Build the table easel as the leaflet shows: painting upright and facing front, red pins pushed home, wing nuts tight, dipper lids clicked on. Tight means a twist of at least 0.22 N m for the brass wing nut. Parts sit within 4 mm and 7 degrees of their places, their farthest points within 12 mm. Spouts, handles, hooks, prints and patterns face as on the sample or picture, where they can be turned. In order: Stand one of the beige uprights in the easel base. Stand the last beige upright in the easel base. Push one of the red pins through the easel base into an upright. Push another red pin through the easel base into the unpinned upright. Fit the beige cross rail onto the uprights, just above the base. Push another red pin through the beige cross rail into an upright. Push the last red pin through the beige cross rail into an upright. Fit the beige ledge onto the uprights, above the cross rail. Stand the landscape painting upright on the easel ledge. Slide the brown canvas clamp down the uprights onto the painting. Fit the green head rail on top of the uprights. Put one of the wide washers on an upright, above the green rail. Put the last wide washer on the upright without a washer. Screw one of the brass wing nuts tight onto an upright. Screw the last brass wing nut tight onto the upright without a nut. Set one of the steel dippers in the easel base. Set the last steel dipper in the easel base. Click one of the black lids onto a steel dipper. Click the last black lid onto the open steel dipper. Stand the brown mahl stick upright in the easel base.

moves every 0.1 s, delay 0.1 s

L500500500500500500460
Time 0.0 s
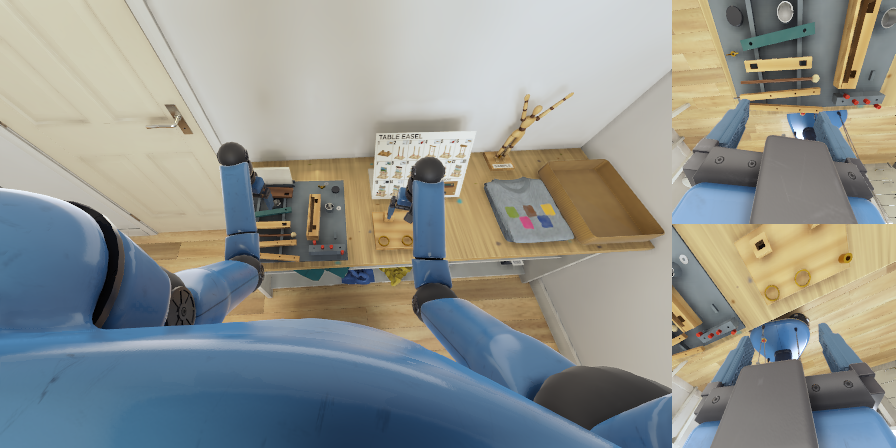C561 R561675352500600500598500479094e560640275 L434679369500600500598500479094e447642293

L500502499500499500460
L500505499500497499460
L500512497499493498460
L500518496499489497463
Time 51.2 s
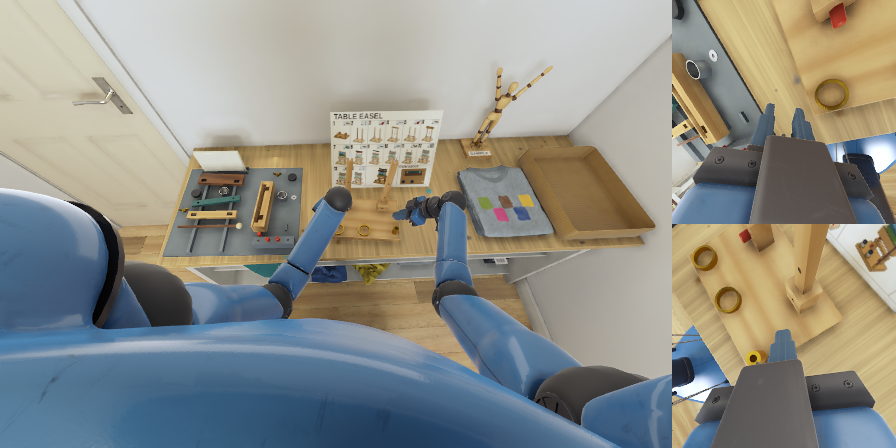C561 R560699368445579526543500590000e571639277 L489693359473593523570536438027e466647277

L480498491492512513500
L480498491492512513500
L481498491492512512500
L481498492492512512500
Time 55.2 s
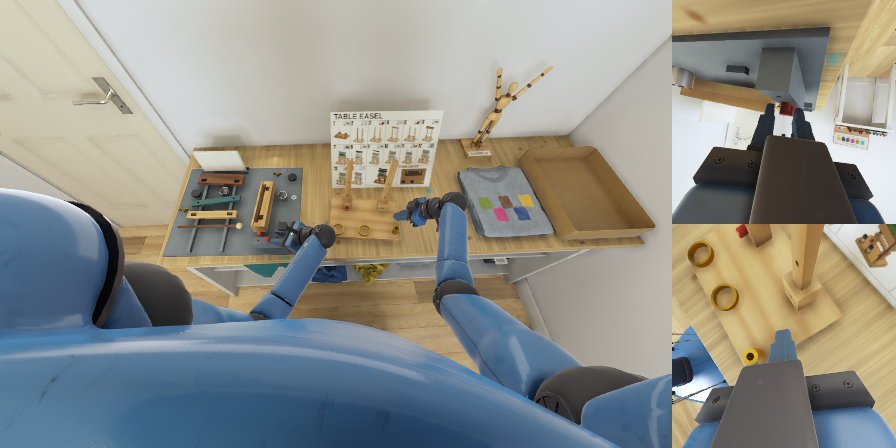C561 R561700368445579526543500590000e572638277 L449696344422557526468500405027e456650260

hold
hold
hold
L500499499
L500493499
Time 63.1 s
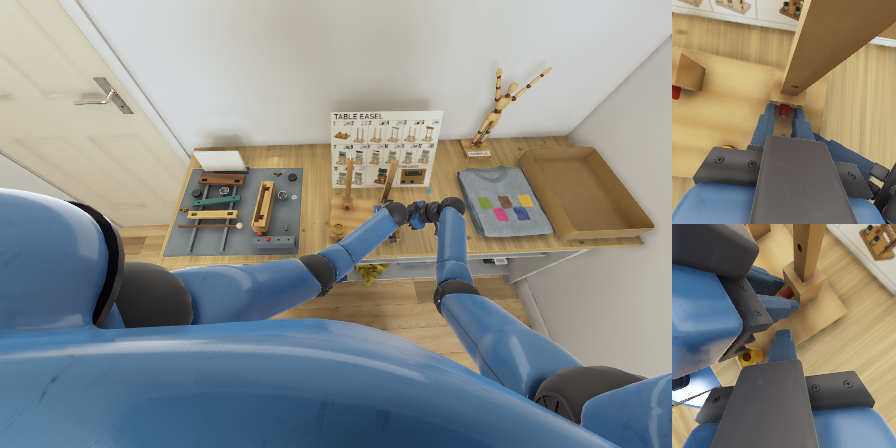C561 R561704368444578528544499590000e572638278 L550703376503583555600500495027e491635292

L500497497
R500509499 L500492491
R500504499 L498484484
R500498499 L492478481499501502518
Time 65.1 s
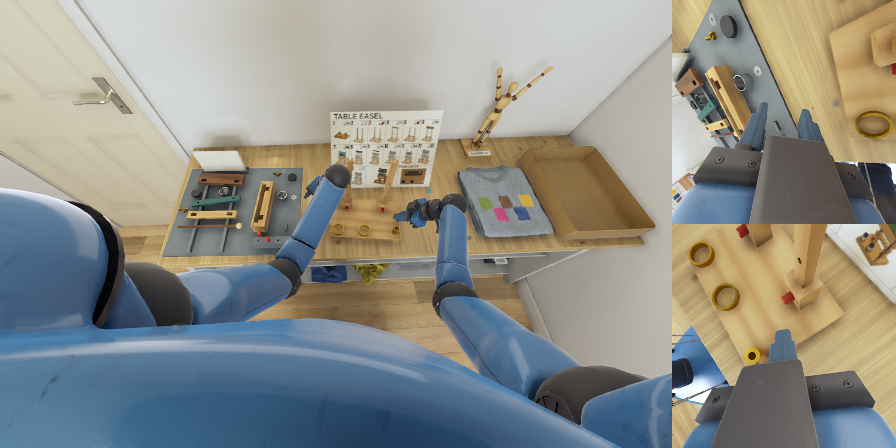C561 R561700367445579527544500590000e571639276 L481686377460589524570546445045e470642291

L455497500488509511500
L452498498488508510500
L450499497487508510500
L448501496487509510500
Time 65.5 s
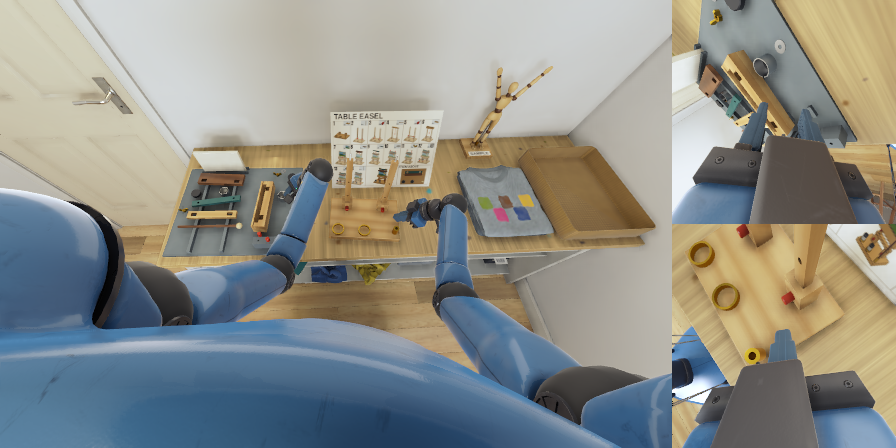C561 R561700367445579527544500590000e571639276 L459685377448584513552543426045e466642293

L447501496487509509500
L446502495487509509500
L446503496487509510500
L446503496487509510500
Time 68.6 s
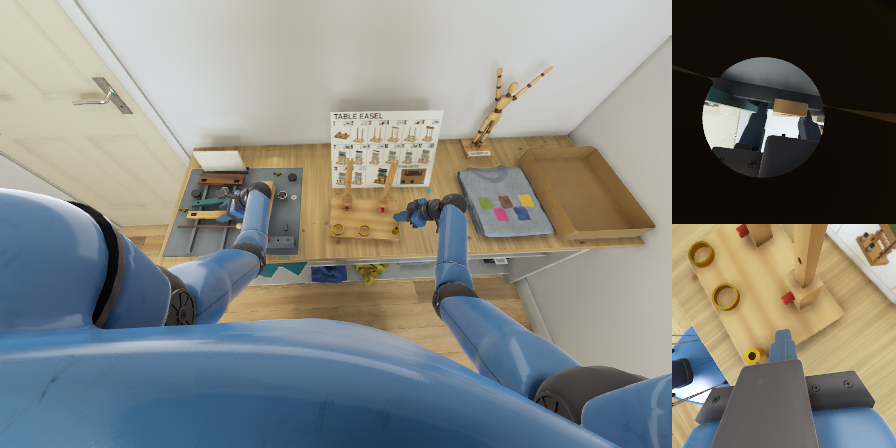C561 R561700367445579527544500590000e571639276 L391703373418558498503500400045e448639300

L500500500500500500460
L500500500500500500460
L500500500500500500460
hold
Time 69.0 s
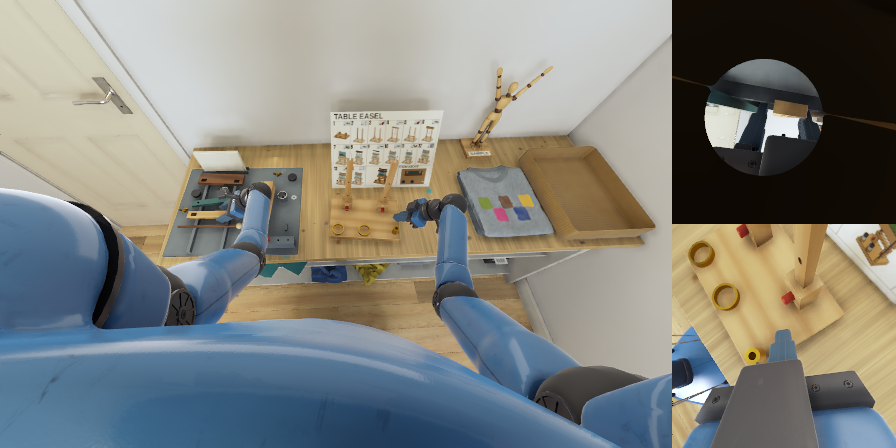C561 R561700367445579527544500590000e571639276 L391703373418558498503500400045e448639301

hold
L500499500500500500470
hold
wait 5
L500493499
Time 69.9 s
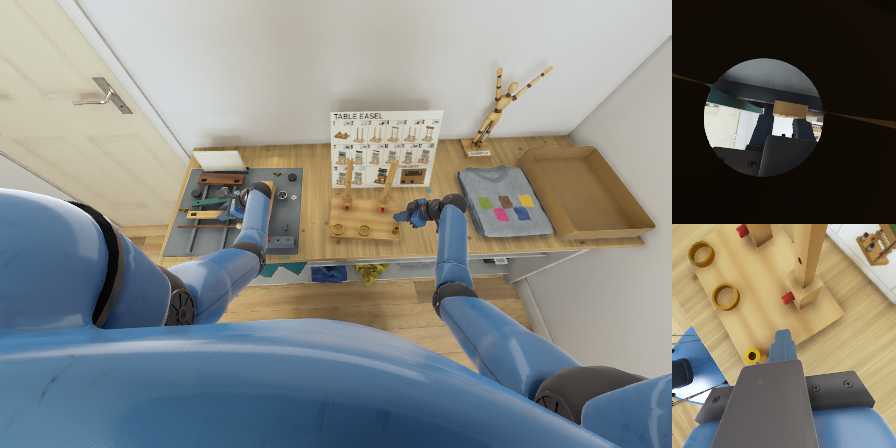C561 R561700367445579527544500590000e571639276 L391703373418558498503500400029e448639301

L501485500
L503476502501498499500
L505470506503495498500
L511474510505490495500
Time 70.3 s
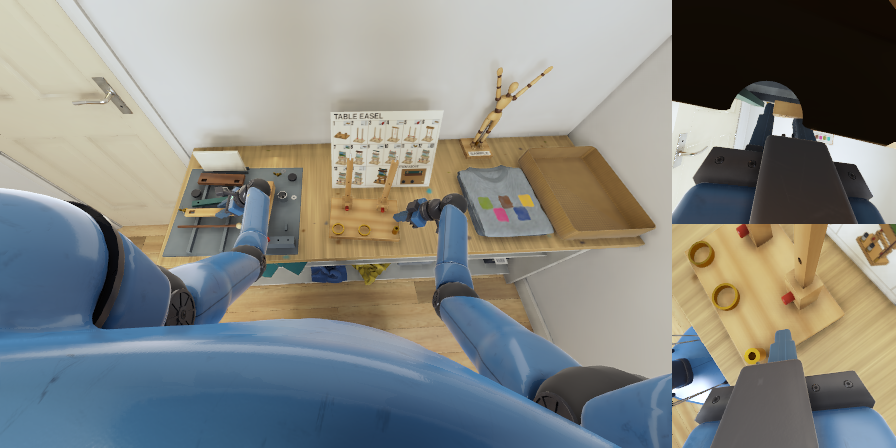C561 R561700367445579527544500590000e571639276 L391697373419558498504501400029e449640299

L516480514507486493500
L519485515507485493500
L521488515507484492500
L523488514507484492500
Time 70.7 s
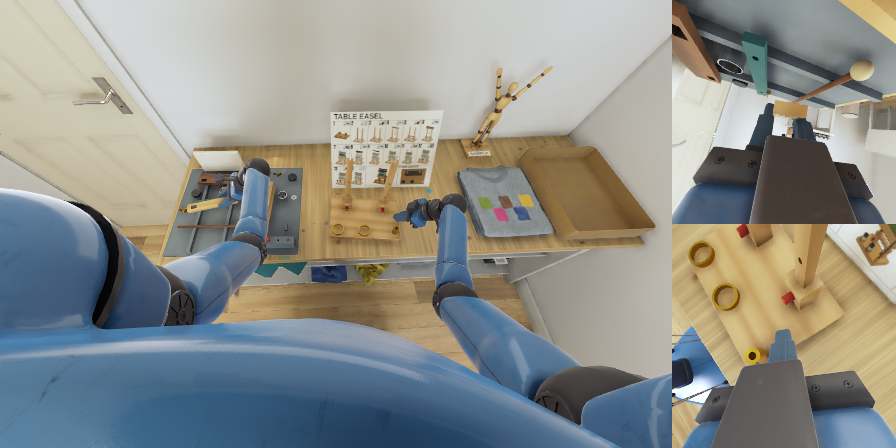C561 R561700367445579527544500590000e571639276 L397688378426566489522509403029e449635306

L524488513507484493500
L525488512507483493500
L525487512507483493500
L525487512506484493500
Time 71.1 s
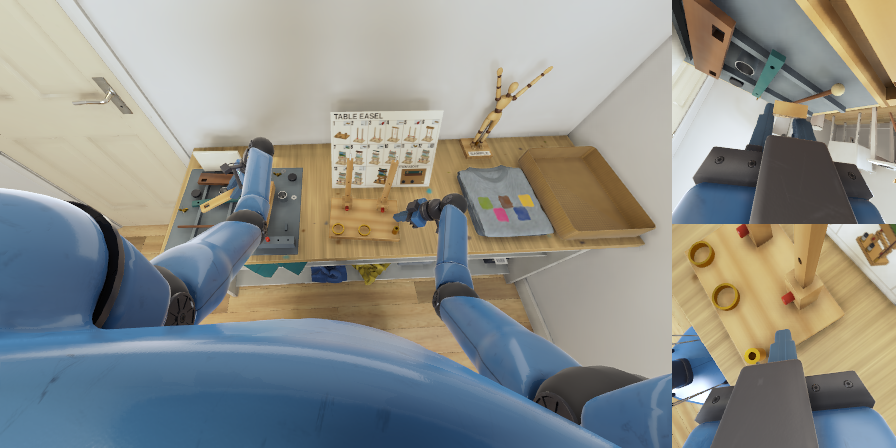C561 R561700367445579527544500590000e571639276 L408683384438576479547515413029e450626318

L526487512506484493500
L527488511507483494500
L527488510507483494500
L526488510506484493500
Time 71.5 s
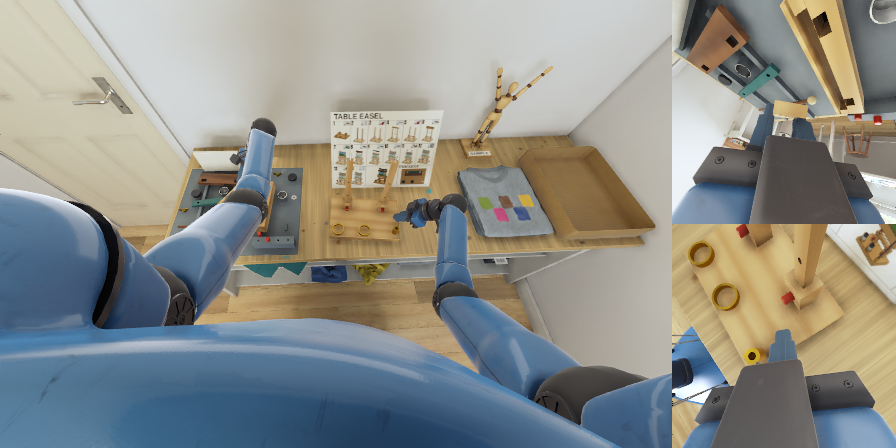C561 R561700367445579527544500590000e571639275 L420677390452583473569517430029e451618326

L526489510506484493500
L526490509506483494500
L526491510506483494500
L526491510506483493500
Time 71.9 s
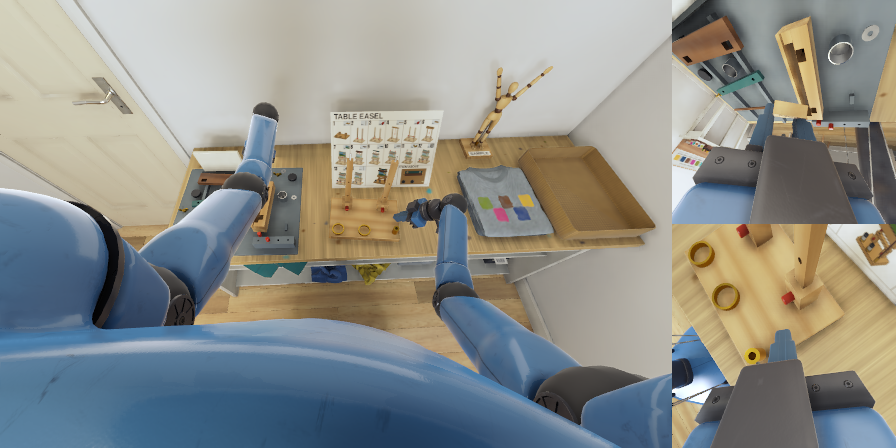C561 R561700367445579527544500590000e571639276 L431673394467590471586516451029e452611332

L526491510506483493500
L525490510506483493500
L525490510505484493500
L526489510505484492500
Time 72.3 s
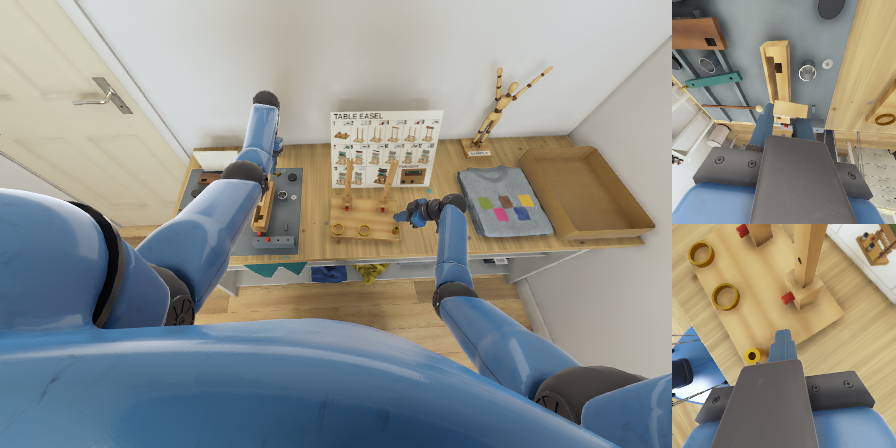C561 R561700367445579527544500590000e571639276 L443669399484595473597510477029e453606335

L526489509504483492500
L526488509503483492500
L526486509502483492500
L527485509501483491500
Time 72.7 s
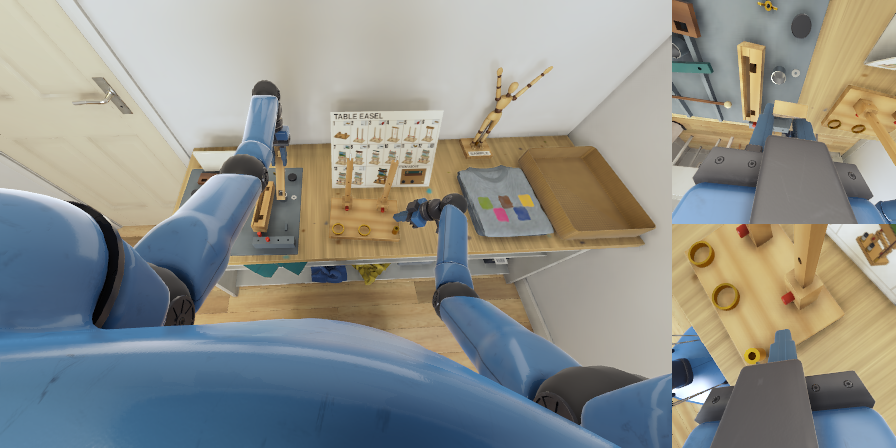C561 R561700367445579527544500590000e571639276 L453665403499597477600500499029e454602336

L527483509501484490500
L527481508500484490500
L527481507499484490500
L527479507498484490500
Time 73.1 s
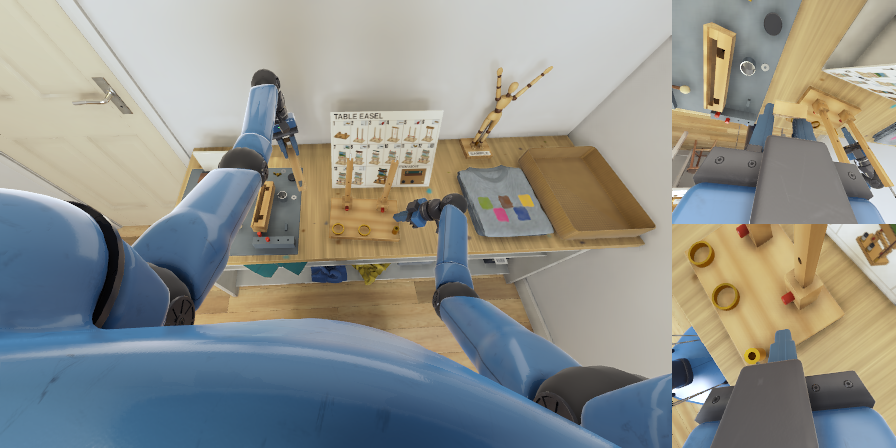C561 R561700367445579527544500590000e571639276 L466657407521596481595485527029e454599338

L527478507498484490500
L528477506497484490500
L528477504495485490500
L528477503495485490500
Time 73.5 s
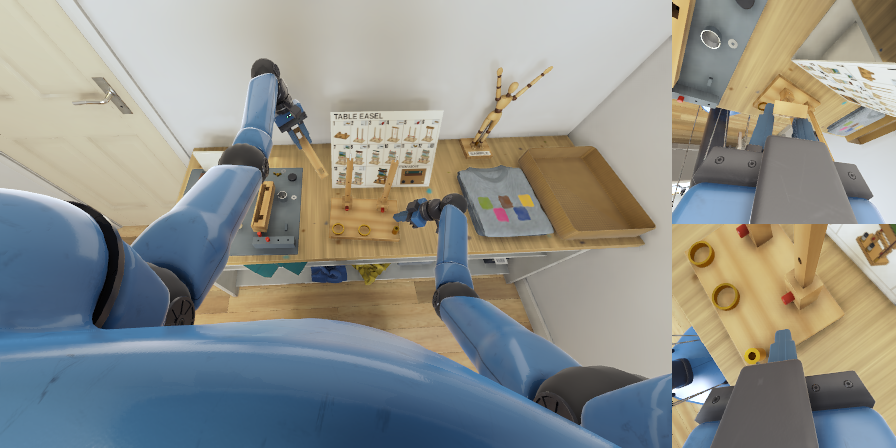C561 R561700367445579527544500590000e571639276 L479647410539591485582473550029e455598339

L528477501494485490500
L527478499493486489500
L527477498492486490500
L527479496491486490500
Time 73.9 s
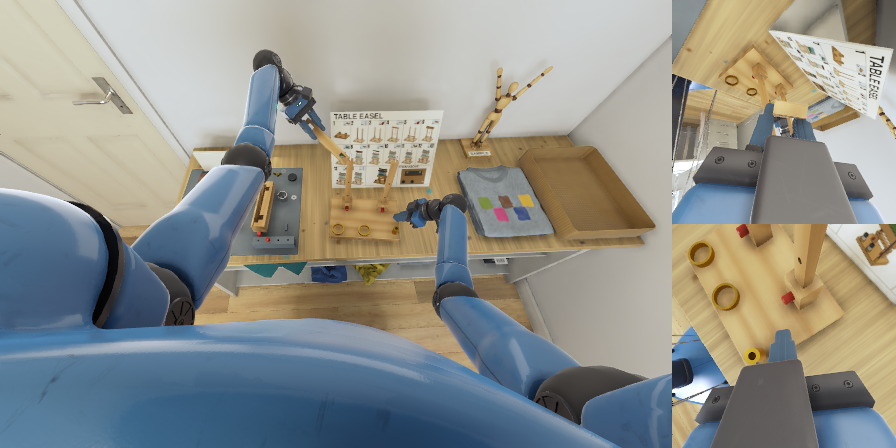C561 R561700367445579527544500590000e571639276 L491637411555582488564467570029e456598339

L527480493491486491500
L527483490490486491500
L528486486489487492500
L527489482489487493500
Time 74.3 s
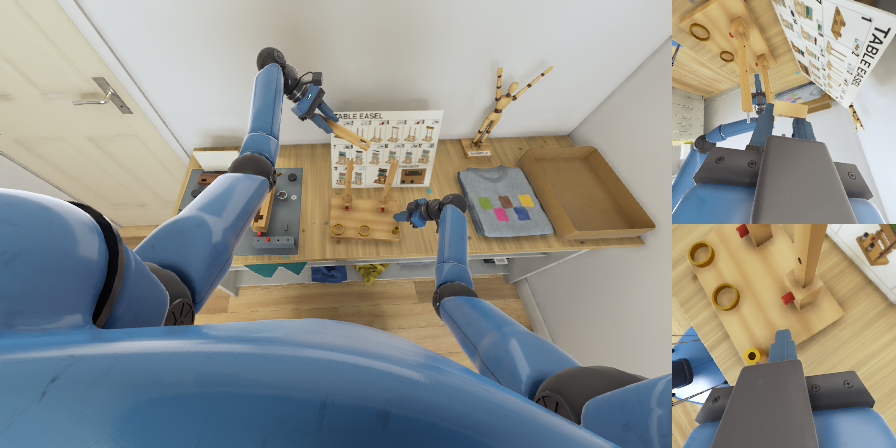C561 R561700367445579527544500590000e571639275 L501630409567574490545470584029e458603336

L526492478488487493500
L526496473487487493500
L525499469487487494500
L522503466488488495500
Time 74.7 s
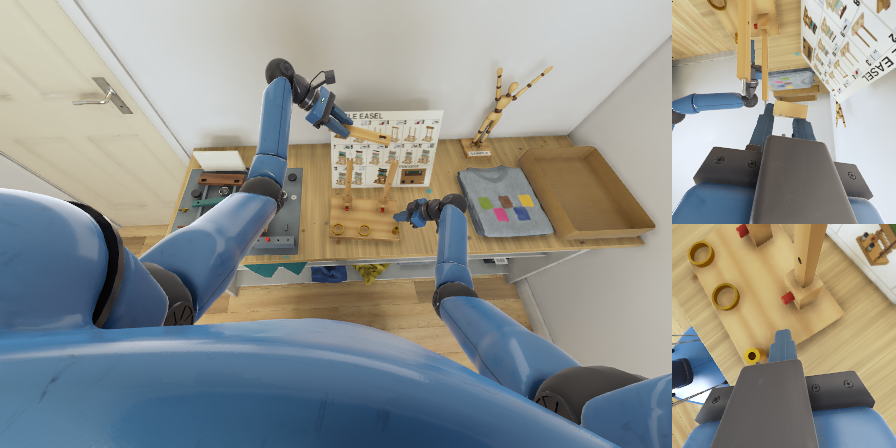C561 R561700367445579527544500590000e571639275 L515625399577563493522484596029e461615328

L518507466489490496500
L512510476492493497500
L506510487496497498500
L502506495498499499500
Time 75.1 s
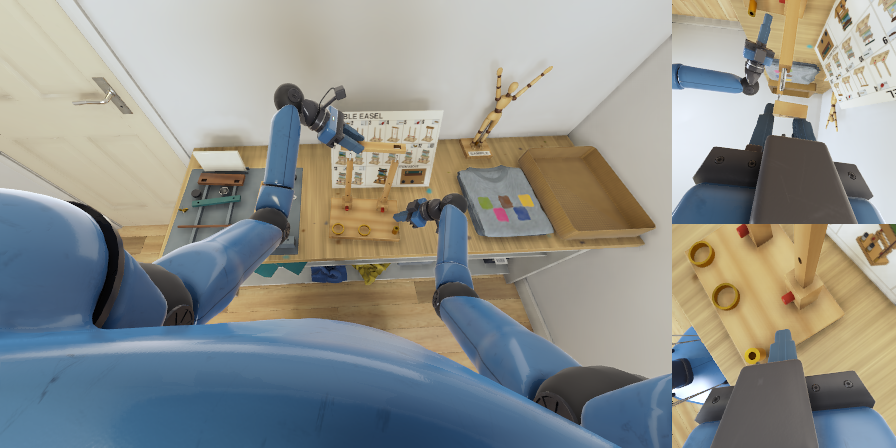C561 R561700367445579527544500590000e571639276 L523628386581558496506499600029e463627316

hold
hold
L500500500
L500501500
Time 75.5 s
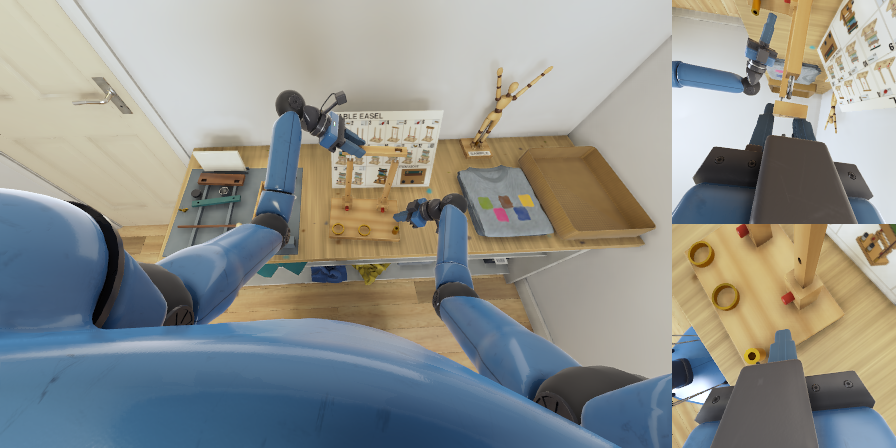C561 R561700367445579527544500590000e571639275 L524630384582557496505501600029e463629314

L500505499
L500510499500500501500
L500514499
L500515500501500501500
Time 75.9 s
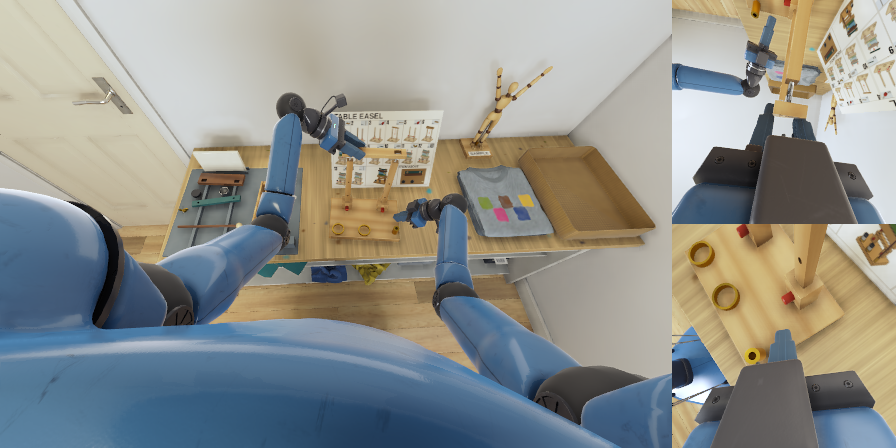C561 R561700367445579527544500590000e571639276 L524632384582558496505500600029e463629314

L500514500
L500511499
L500509499
L500507500
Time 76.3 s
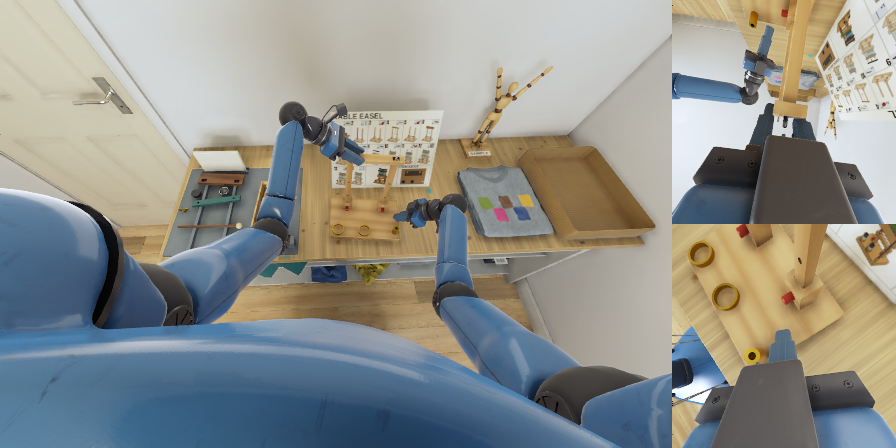C561 R561700367445579527544500590000e571639276 L524638384581558496505500600029e463631312

L500504500
hold
hold
hold
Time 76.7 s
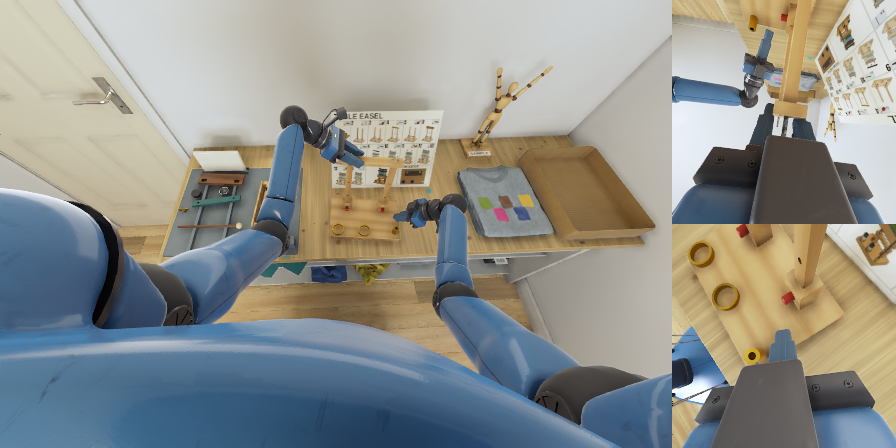C561 R561700367445579527544500590000e571639276 L524641384581559496505500600029e463631311

hold
hold
L500499499
hold
hold
L500499500
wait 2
L500504499
L500510499
L500518500
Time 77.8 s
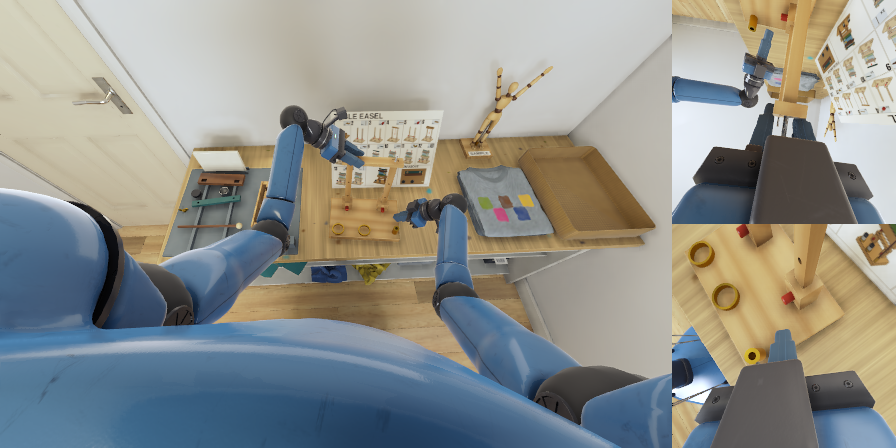C561 R561700367445579527544500590000e571639276 L524641384581559496505500600029e463631311

L500526500
L500533500
L500538499
L499539500
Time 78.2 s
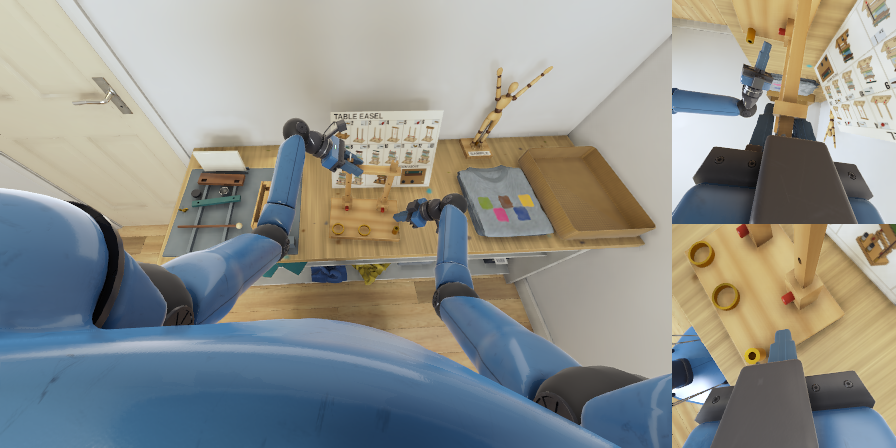C561 R561700367445579527544500590000e571639276 L524652384581558496505500600029e463633309

L499539500
L500539500
L500539500
L500539500
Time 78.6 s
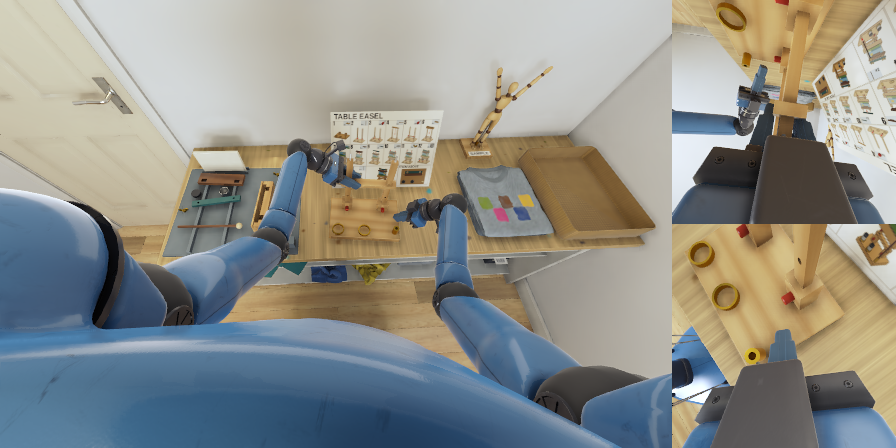C561 R561700367445579527544500590000e571639276 L524668384581558496505500600029e463634308

L500538500
L500533500
L499527499
L499520499
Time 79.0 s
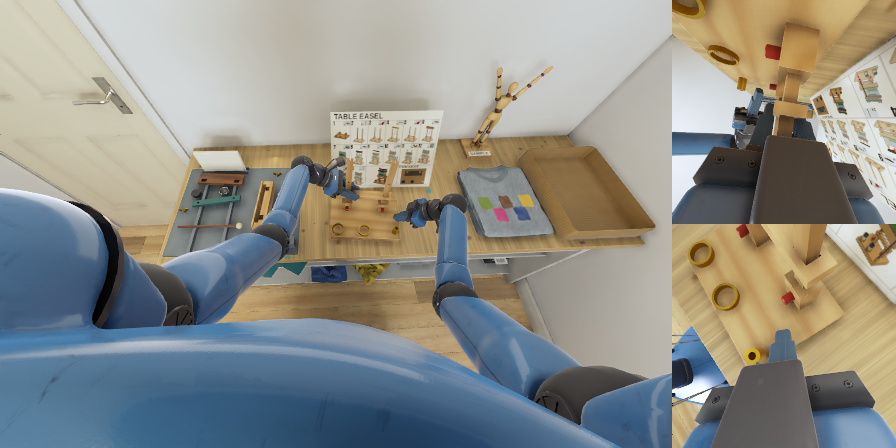C561 R561700367445579527544500590000e571639275 L524686384581558496505500600029e463632310

L500512500
L500505500
hold
hold
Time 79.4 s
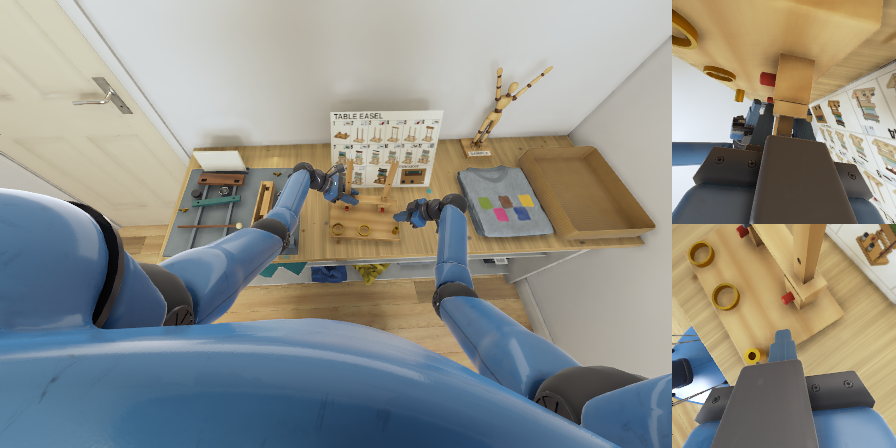C561 R561700367445579527544500590000e571639276 L524693384581558496505500600029e463630312

L500500499500500501517
hold
hold
L500500500
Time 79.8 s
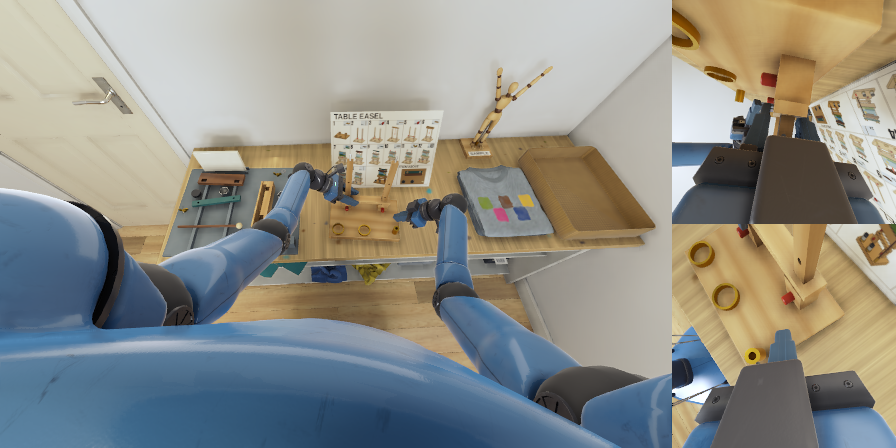C561 R561700367445579527544500590000e571639276 L524693384581559496505500600045e463631312

hold
hold
R497499500 L497498500
R492498500499499499500 L491496501
R483497500499498499500 L483494501
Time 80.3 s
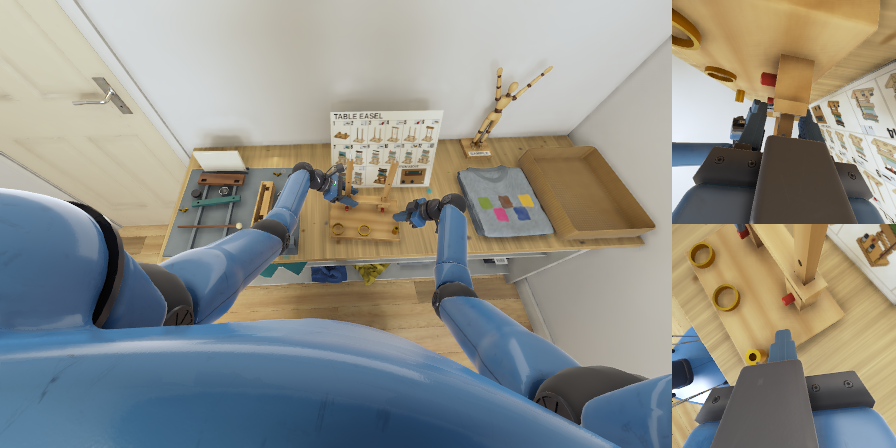C561 R560700367445579527544500590000e571639276 L523692384581559496505500600046e463631312

R472496500499497499500 L473491501
R461497500499496499500 L467488501
R455497502499495498500 L464487502
R455497503499496498500 L463490498500498499500
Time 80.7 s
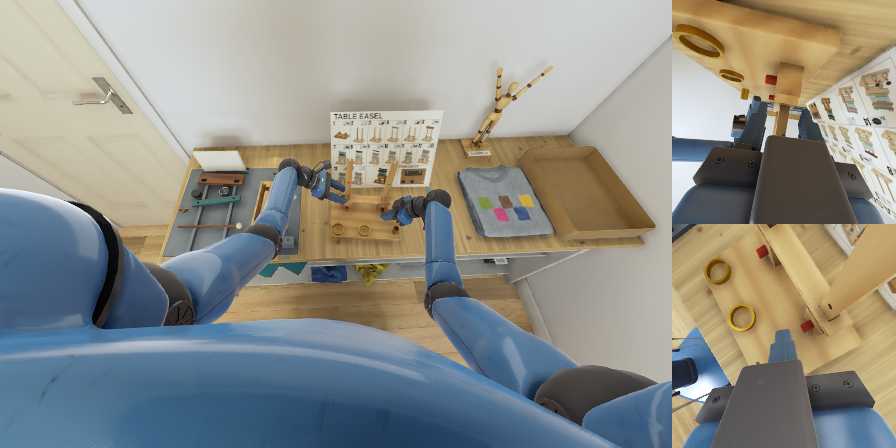C561 R548699367445580523540501592000e567640276 L512689385581559496505499600046e458633310

R459497504500497499500 L460493492500496499500
R470499503501498499500 L459498483499493499481
R483504501 L459501475499490499500
R493505499500499500500 L460502471500488499500
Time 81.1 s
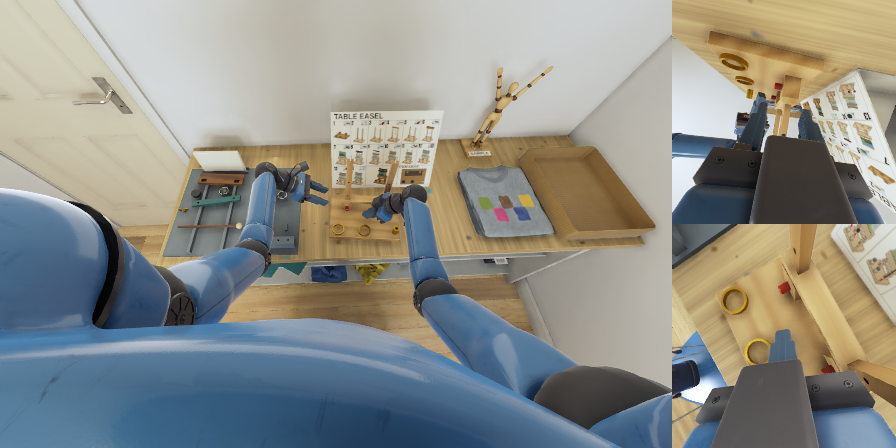C561 R530698369446582520535500594000e561639277 L493686379581558503496500600046e452638301

L459500472500488499500
L459500473500489500500
R501501500 L458501473500489500500
L458503473500489500500
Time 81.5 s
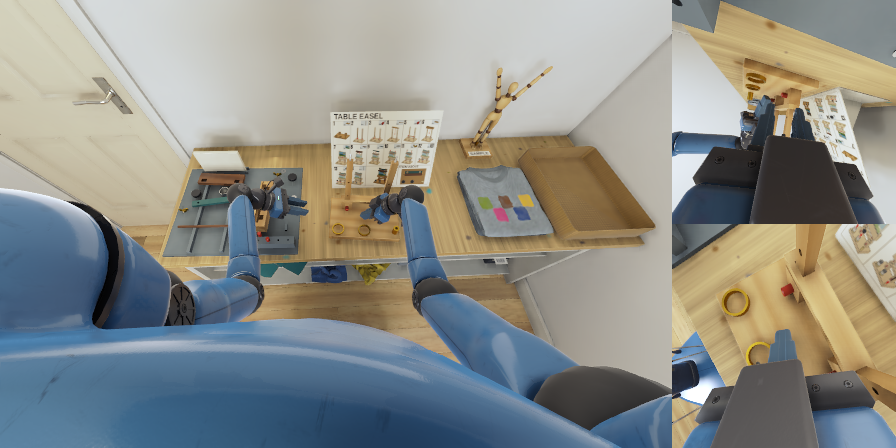C561 R529700369446582520534500594000e560639278 L474686367580557518478500598027e448647282

L458504473499489500500
L459501472499488500500
L460496471500487500500
L464497472500488500500
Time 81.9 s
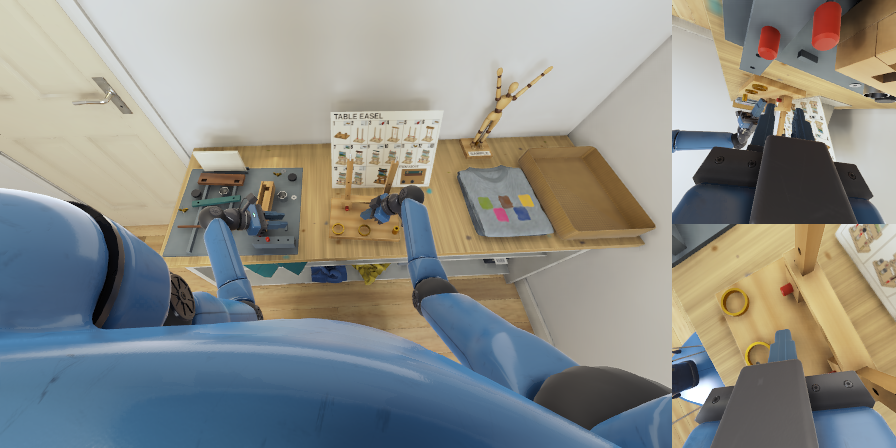C561 R530700369446582520534500594000e560639278 L456687355575557532461500592027e449650267

L469501474500490500500
L478507481500493501500
L489512491500496501500
L497511498
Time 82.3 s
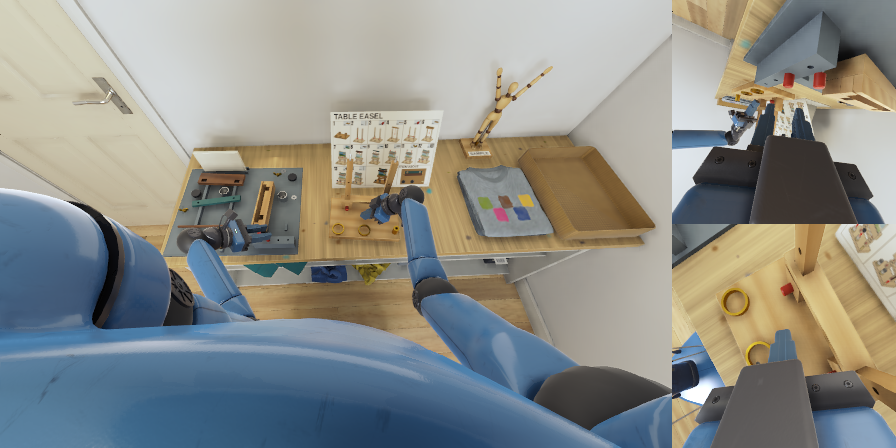C561 R530700369446582520534500594000e560639278 L444688345570557542448500586027e453650258

hold
L500501500
hold
hold
L500506500
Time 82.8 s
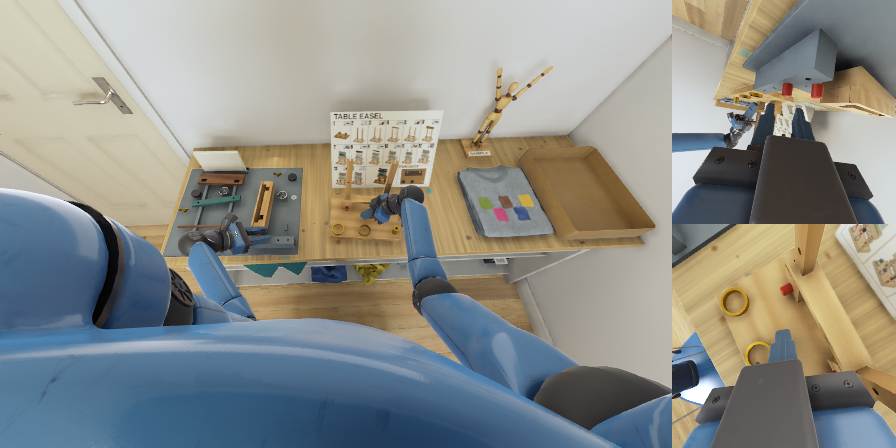C561 R529700369446582520534500594000e560639278 L444690345570558543448500585027e453650258

L500512499
L500514499500500499500
L500512500
L500508500
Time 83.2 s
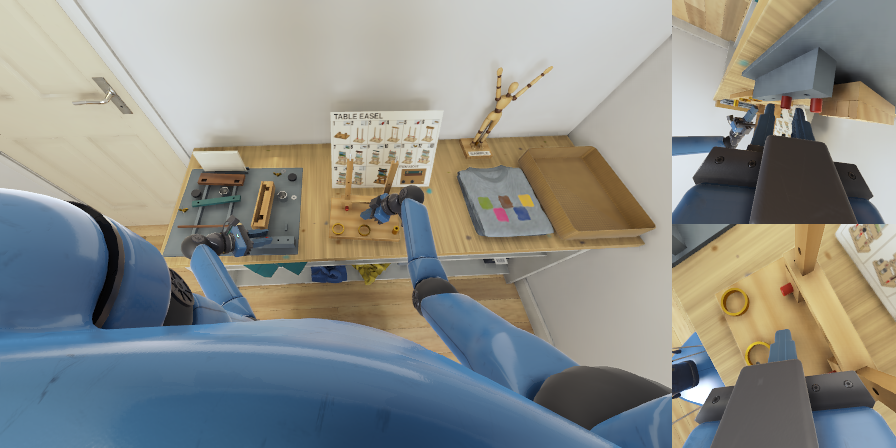C561 R529700369446582520534500594000e560639278 L444694344570557542448500585027e453650258

L500503500
hold
L500500500500500500473
hold
hold
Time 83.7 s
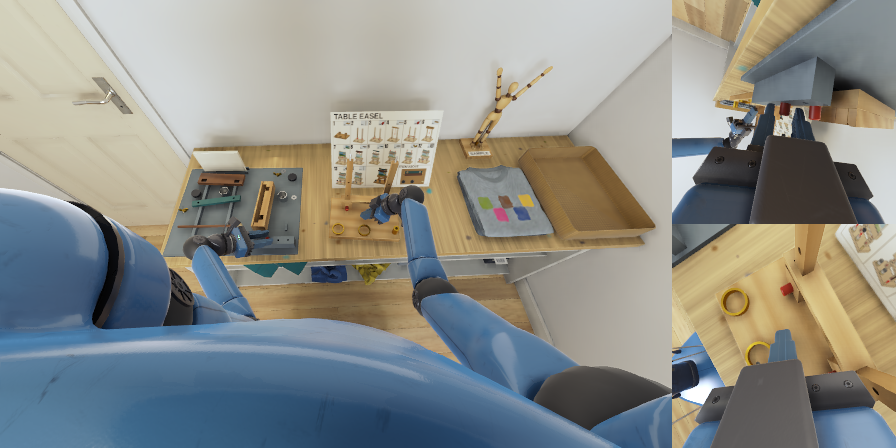C561 R529700369446582520534500594000e560639278 L444696345570557542448500585027e452650258

hold
hold
hold
L500498500
L500493500
